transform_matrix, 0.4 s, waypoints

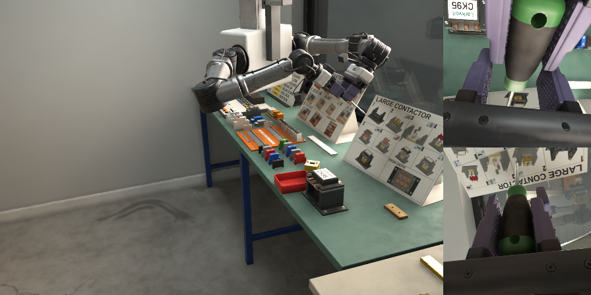R 559 -153 363, 38 66 -65, -86 50 0, 31. L 576 -126 344, -30 -52 -80, -86 50 0, 52. Base. Camera 1372 -1295 763, -73 55 -40, 63 78 -7
right matrix: -0.330 -0.864 0.380 0.559 -0.563 0.503 0.656 -0.153 -0.758 0.002 -0.653 0.363; gripper: 0.031
left matrix: -0.403 -0.864 -0.302 0.576 -0.689 0.504 -0.522 -0.126 0.603 -0.002 -0.798 0.344; gripper: 0.052
base: 0.000 0.000 0.000

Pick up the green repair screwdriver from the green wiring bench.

right matrix: -0.329 -0.864 0.381 0.559 -0.562 0.504 0.656 -0.152 -0.759 0.002 -0.651 0.363; gripper: 0.000
left matrix: -0.396 -0.868 -0.298 0.589 -0.697 0.496 -0.519 -0.101 0.598 0.002 -0.801 0.384
base: 0.000 0.000 0.001
